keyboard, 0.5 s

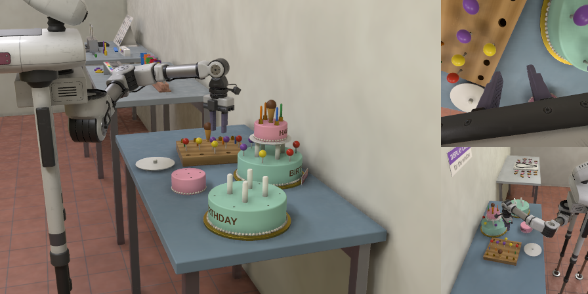R -7 559 1970, 0 100 -1, 77 0 -63, 40. Base. Camera 709, 0 30 95, 100 0 0

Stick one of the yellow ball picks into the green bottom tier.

> a9 f68 w41
